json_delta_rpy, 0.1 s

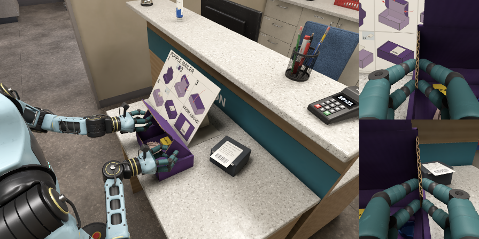R 484 -118 107, 97 -21 -11, -21 -98 -3, 0, tips 19 -6 130, 19 8 131, -19 10 131, -19 -4 131. L 518 90 121, 96 -15 -25, -15 -99 2, 0, tips 18 5 131, 19 -9 131, -19 -10 131, -19 5 131. Base. Camera 153 -554 746, 48 59 -65, 77 -64 0

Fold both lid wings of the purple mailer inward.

{"left": {"thumb": {"thumb_x": 0.0, "thumb_y": 3.0, "thumb_z": 1.0}, "index": {"index_x": 0.0, "index_y": -4.1, "index_z": 1.0}, "middle": {"middle_x": 0.0, "middle_y": -5.0, "middle_z": 1.0}, "ring": {"ring_x": 0.0, "ring_y": 3.1, "ring_z": 1.0}}}
